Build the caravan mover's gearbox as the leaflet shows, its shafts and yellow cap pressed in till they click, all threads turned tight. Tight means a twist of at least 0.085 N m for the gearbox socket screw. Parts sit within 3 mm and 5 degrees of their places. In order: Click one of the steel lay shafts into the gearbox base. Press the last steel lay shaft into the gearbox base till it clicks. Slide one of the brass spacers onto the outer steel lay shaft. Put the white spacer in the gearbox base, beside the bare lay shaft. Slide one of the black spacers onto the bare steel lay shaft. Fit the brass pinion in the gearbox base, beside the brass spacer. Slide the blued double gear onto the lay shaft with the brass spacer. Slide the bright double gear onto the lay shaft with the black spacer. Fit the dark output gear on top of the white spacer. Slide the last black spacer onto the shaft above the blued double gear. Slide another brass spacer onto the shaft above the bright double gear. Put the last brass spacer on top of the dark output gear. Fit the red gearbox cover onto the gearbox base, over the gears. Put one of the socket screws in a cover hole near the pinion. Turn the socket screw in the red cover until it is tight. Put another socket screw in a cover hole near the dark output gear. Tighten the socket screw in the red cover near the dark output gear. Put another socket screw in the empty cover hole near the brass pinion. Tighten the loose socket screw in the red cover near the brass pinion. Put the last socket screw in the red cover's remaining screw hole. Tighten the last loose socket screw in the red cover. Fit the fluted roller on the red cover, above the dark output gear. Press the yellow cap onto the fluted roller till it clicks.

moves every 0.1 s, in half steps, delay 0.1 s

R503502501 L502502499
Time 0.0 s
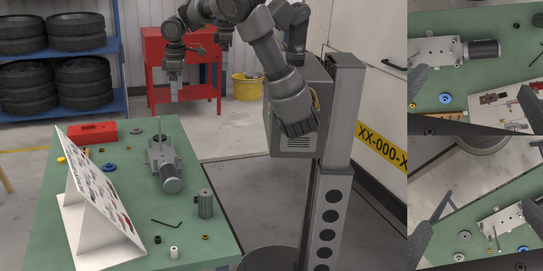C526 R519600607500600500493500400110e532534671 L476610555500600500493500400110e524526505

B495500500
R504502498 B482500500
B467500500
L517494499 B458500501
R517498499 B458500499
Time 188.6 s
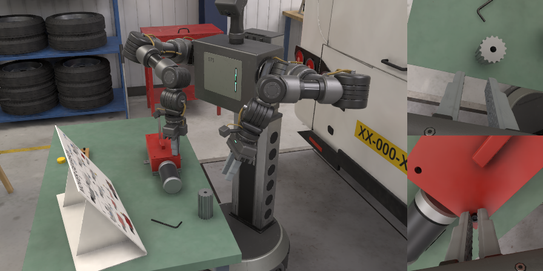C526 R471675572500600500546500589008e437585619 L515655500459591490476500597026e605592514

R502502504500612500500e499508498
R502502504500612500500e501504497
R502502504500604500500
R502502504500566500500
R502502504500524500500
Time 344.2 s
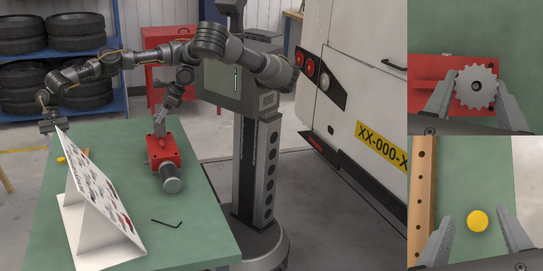C526 R354682589521585452409500460051e398609658 L452656604448585497493500600043e504565558

hold
hold
L503500503
hold
L503502501500500500510
hold
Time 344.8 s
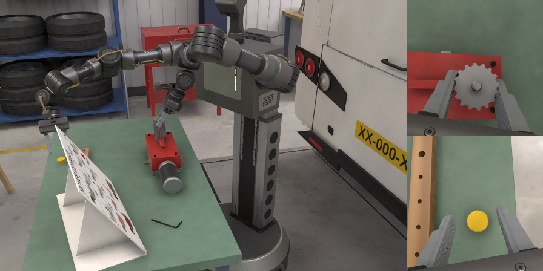C526 R354682589521585452409500460051e398609658 L452659604448585497493500600043e503568558

hold
L501500502
hold
hold
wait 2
R506514504 L503484501
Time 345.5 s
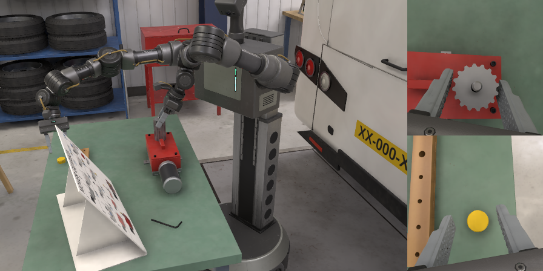C526 R354682590521585452409500460051e398609658 L452659604448585497493500600053e503568558

R508530503 L503462501
R508540503 L504438500
R508540503 L510424493
R506532504 L524422476
R506522504500500500460 L541432455499500498500
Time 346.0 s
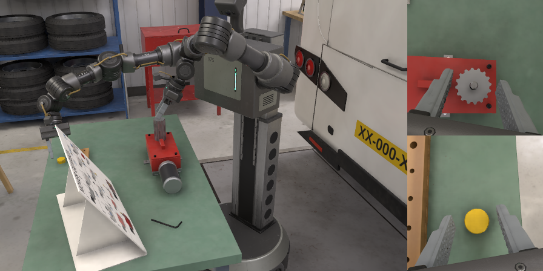C526 R354689589521585452409500460051e399614657 L453647604448585496493500600053e509560557

R505508502500500500460 L556458435500500496500e582478434
R507502501500500500460 L567484421500500496500e586496423
R505500502500500500462 L571498414500500496500e588512415
L571502414500500496500e590522419
L571504416500500496500e596526422
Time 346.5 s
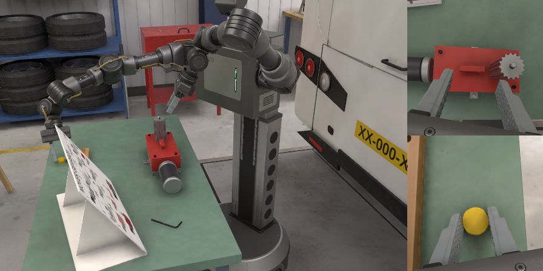C526 R354692589522585452409500459030e400617656 L467637586450586497493500600053e531554540

L571504416500500496500e601532429
L571504416499500494500e605536436
L571504416499500494500e611540444
L571504416500500496500e613544454
L570504417500500496500e613546463
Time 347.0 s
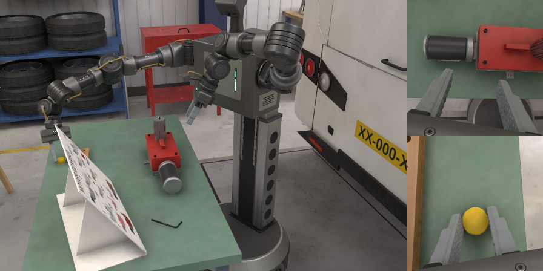C526 R354692589522585452409500459030e400617656 L486637563454589497494500600053e560561523

L570504417500500496500
L565502421500500496500
L552502441498498496500
L533502463498498496500
L517502483
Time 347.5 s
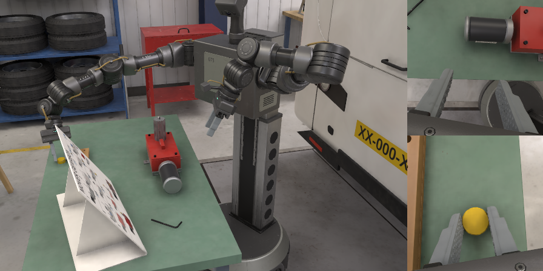C526 R354692589522585452409500459030e400617656 L503638542457590497494500600053e588573516

hold
hold
R506500504
R506498504
R509484505
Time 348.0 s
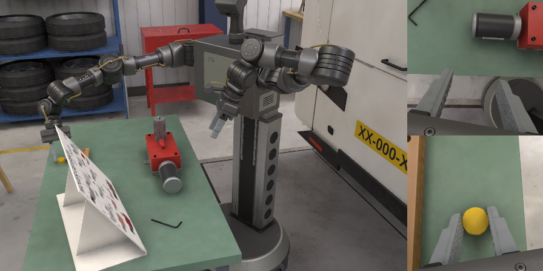C526 R354692589522585452409500459030e400617656 L505638540458591497493500600053e591574516

R516468506 L501500502
R544456510498498501500
R575452514500494500500
R592448517500490500500
R599450518500488500500
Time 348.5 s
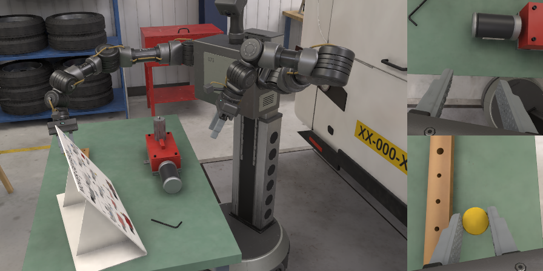C526 R364682591522585452410499457030e394608669 L505638540458591497493500600053e590574516

R602452516499488498500
R602454516501488497500
R600454516501488497500
R600454516501490497500
R600454516500490500500
